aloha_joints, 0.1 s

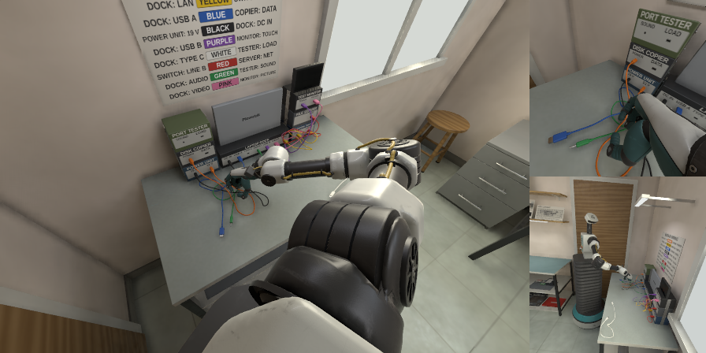R joints -30 70 111 67 -24 30, 382 -392 874, 4 43 -90, 100 -8 1, 13, tips 18 27 107, 17 67 108, 7 43 75, -10 40 66, -21 39 60. Torso joints 396. Base. Head -56 48. Camera 40 -71 1496, 36 -55 -75, -83 -56 1
[-0.523, 1.226, 1.935, 1.163, -0.418, 0.520, 0.14, 0.018, 0.027, 0.107, 0.017, 0.067, 0.108, 0.007, 0.043, 0.075, -0.010, 0.040, 0.066, -0.021, 0.039, 0.060, 0.396, 0.000, 0.000, 0.000, -0.978, 0.841]

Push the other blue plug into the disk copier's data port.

[-0.472, 1.201, 2.009, 1.317, -0.551, 0.187, 0.13, 0.018, 0.027, 0.107, 0.017, 0.067, 0.108, 0.007, 0.043, 0.075, -0.010, 0.040, 0.066, -0.021, 0.039, 0.060, 0.396, 0.000, 0.000, 0.000, -0.978, 0.841]
